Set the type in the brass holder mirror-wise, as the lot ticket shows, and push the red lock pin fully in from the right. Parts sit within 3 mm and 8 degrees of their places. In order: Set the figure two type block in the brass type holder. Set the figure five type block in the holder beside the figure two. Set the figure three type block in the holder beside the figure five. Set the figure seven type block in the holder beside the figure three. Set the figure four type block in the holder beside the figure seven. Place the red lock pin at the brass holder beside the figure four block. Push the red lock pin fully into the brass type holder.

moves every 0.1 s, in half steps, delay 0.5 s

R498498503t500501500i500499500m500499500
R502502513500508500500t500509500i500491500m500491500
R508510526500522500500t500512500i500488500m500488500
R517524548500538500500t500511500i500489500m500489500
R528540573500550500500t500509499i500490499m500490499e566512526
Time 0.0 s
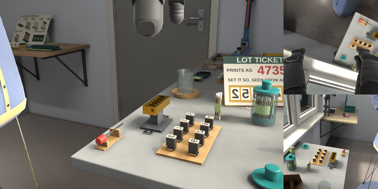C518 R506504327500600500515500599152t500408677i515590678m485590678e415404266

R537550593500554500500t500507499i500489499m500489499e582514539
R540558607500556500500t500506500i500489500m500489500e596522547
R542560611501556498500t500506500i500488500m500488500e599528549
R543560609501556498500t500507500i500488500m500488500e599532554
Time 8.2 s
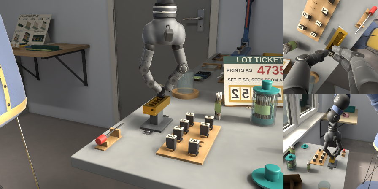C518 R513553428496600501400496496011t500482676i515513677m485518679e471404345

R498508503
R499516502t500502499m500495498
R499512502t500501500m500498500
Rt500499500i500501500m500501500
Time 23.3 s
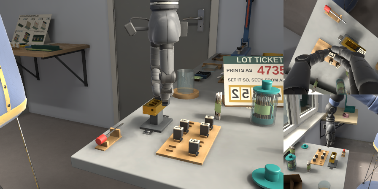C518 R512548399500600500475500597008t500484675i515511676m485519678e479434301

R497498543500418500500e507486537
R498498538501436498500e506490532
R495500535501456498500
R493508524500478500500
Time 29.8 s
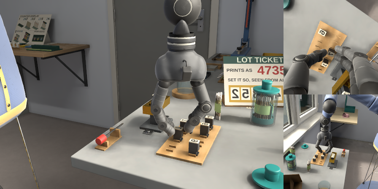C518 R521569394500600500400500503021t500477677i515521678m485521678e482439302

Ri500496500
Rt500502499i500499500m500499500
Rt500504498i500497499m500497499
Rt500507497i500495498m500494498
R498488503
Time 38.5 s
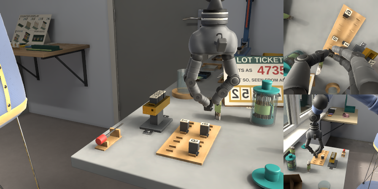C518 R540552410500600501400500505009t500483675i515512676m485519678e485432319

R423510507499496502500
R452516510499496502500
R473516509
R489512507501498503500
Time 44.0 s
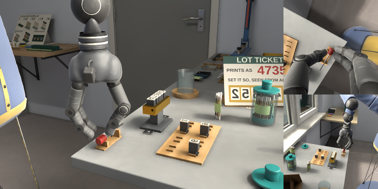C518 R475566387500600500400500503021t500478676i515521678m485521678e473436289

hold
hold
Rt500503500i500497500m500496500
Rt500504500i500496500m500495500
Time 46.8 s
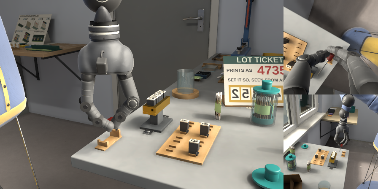C518 R485561382497600503400497499000t500487674i515498672m485517678e466436279

hold
hold
Rt500519491m500474488
hold
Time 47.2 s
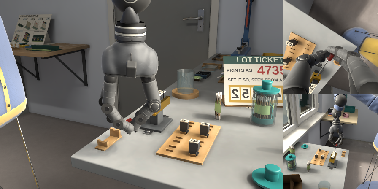C518 R492561381494600505400494497000t500487674i515498672m485517678e467438279

R504500500
R512504500
R510502504499498502500
R505498510
R505496515
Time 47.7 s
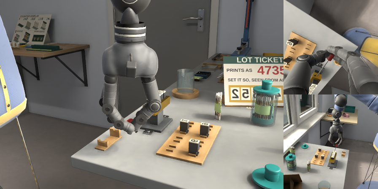C518 R492561381495600505400495497000t500487674i515498672m485517678e467438280

R505498515
hold
Ri500492496m500473487
hold
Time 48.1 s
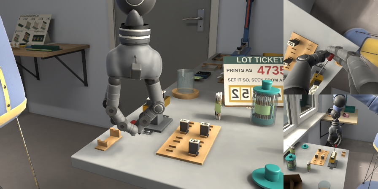C518 R495562382494600505400494496000t500487674i515498672m485517678e469438281

hold
R503498514
R509498524
R513498529
R511496528t500514494i500494497m500479491
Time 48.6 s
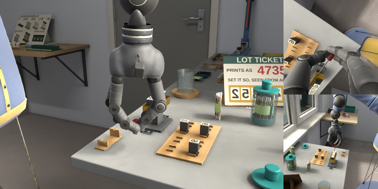C518 R495562383494600504400494496000t500487674i515498672m485517678e470438282

Rt500505498i500498499m500492497
R503498511t500499500i500501500m500501500
R500498507t500498500i500502500m500502500
Rt500497500i500503500m500503500
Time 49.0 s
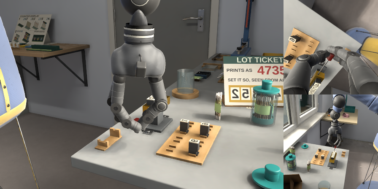C518 R497562386494600504400494496000t500487674i515498673m485518678e472438285

Rt500496500i500504500m500503500
Rt500493501i500515503m500504500
Ri500517504m500501499
Ri500515504m500499499
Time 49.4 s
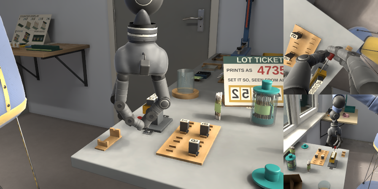C518 R498562388494600504400494496001t500486675i515499673m485520678e473438287

Rt500499501i500509503m500498500
R497498498498502499500t500499501i500505502
R486496484495508492500i500503501e489488495
R479496473491512488500
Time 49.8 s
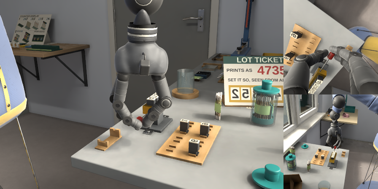C518 R498562388494600505400494496013t500480675i515507674m485523679e473439287

R488496469494510491500
R507498474i500501500
R518498485
R522498499
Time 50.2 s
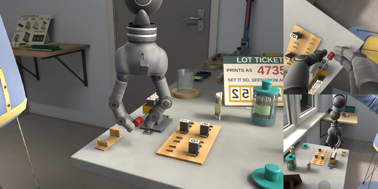C518 R497562387496600503400496499021t500478677i515520678m485522678e472437287

R517498515
R512498526498500499500
R514496534
R519496542m500497499
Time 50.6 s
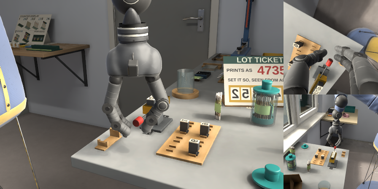C518 R497562381500600501400500503021t500477677i515521678m485521678e470436284

R521496546m500493498e522498537
R522496549m500491497e522498537
R522496551m500490497e522500537
R521498550m500490497
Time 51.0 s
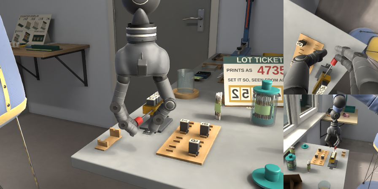C518 R501562385500600500400500503024t500477677i515521678m485527680e473437288

R517496541m500490497
R511496532
R507496523m500491498
hold
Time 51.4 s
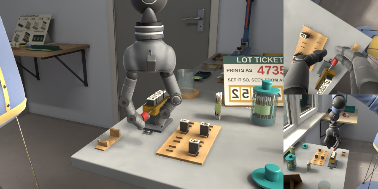C518 R504562392499600500400499502024t500477677i515521678m485526679e476436294

R503496511m500490497
hold
R502496513m500489497
hold
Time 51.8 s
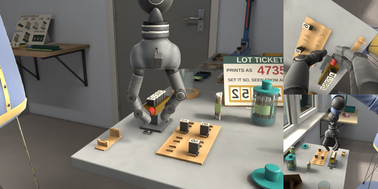C518 R507562398500600499400500502022t500477677i515521678m485523678e480436302

Rm500488496
hold
R503496511
R500496507m500487496
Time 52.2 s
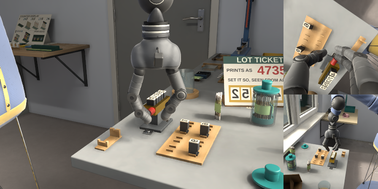C518 R508562399500600499400500502022t500477677i515521678m485523679e481436302

R496492502
R495472497m500487495
R495446492
R491414488e458454472
R487396480m500504502e446444469
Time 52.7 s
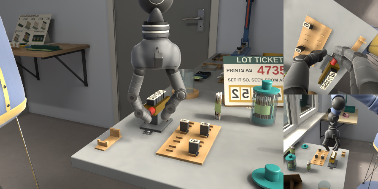C518 R508562399500600499400500502022t500477677i515521678m485523679e481436303

R487406480m500509504e451452472
R491432485m500509504e465468481
R497464493m500506502
R499488502
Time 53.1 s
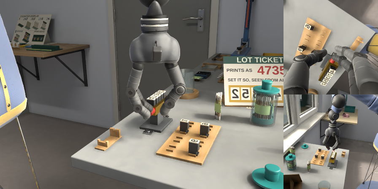C518 R507555397500600500400500503016t500477677i515521678m485511674e475430298

hold
hold
hold
hold
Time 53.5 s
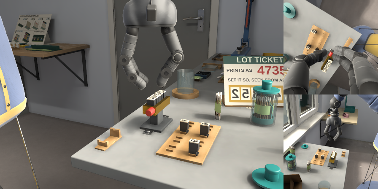C518 R505538393501600501400501503020t500477677i515521678m485518678e468422295

hold
hold
hold
hold
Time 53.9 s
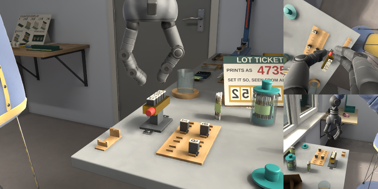C518 R505537393500600500400500503021t500477677i515521678m485521678e467422295

hold
hold
hold
hold
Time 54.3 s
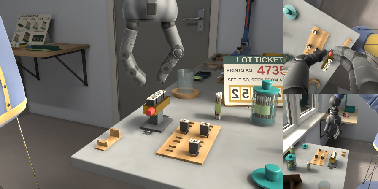C518 R505537393500600500400500503021t500477677i515521678m485521678e467422295

hold
hold
hold
hold
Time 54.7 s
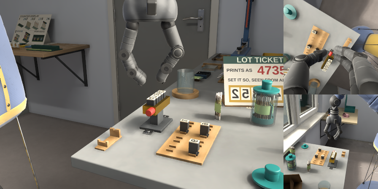C518 R505537393500600500400500503021t500477677i515521678m485521678e467422295

done
